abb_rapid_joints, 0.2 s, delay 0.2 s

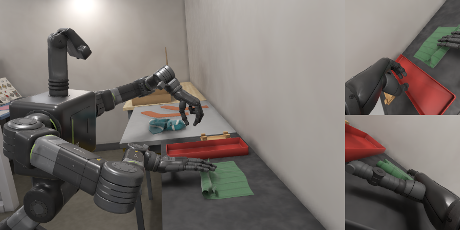R joints 84 24 -103 124 3 -91 100, 481 -1 807, 47 7 -88, 87 12 48, 96, tips 122 2 29, 25 135 105, 5 145 109, -17 139 104, -40 123 85. L joints 106 62 -78 123 73 -81 53, 476 222 962, 0 0 -100, -99 15 0, 18, tips 15 -30 124, 24 -63 125, 7 -63 125, -10 -41 66, -22 -39 60. Torso joints 189. Base. Camera 571 -887 1269, -15 96 -24, 99 13 -9
T_ROB_R: MoveAbsJ [83.9,24.0,-103.1,124.3,2.6,-91.4,99.5], vmax, fine, tool0;
T_ROB_R: g_MoveTo 96.0;
T_ROB_R: Set_thumb [122.0,1.8,29.4];
T_ROB_R: Set_index [25.2,135.4,105.1];
T_ROB_R: Set_middle [4.6,145.1,109.4];
T_ROB_R: Set_ring [-16.7,139.1,103.9];
T_ROB_R: Set_little [-39.9,122.7,84.9];
T_ROB_L: MoveAbsJ [105.9,62.2,-78.3,123.1,73.4,-80.5,53.0], vmax, fine, tool0;
T_ROB_L: g_MoveTo 18.0;
T_ROB_L: Set_thumb [15.1,-30.1,124.0];
T_ROB_L: Set_index [23.9,-63.0,125.4];
T_ROB_L: Set_middle [6.6,-63.2,124.9];
T_ROB_L: Set_ring [-9.6,-40.6,65.7];
T_ROB_L: Set_little [-21.5,-39.3,59.6];
Set_torso [188.6];
Set_base [0.0,0.0,0.0];

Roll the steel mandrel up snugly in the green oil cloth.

T_ROB_R: MoveAbsJ [81.8,23.6,-105.2,123.5,-0.2,-92.0,101.1], vmax, fine, tool0;
T_ROB_R: Set_thumb [122.0,1.7,29.2];
T_ROB_R: Set_ring [-16.8,139.8,103.3];
T_ROB_R: Set_little [-39.9,122.6,85.1];
T_ROB_L: MoveAbsJ [106.0,62.2,-78.3,123.0,73.4,-80.5,52.9], vmax, fine, tool0;
T_ROB_L: g_MoveTo 17.9;
T_ROB_L: Set_thumb [15.2,-29.2,124.1];
T_ROB_L: Set_index [23.9,-62.7,125.3];
T_ROB_L: Set_middle [6.5,-63.7,124.7];
T_ROB_L: Set_ring [-9.6,-40.6,65.8];
T_ROB_L: Set_little [-20.9,-39.5,58.9];
Set_base [0.0,0.1,0.0];
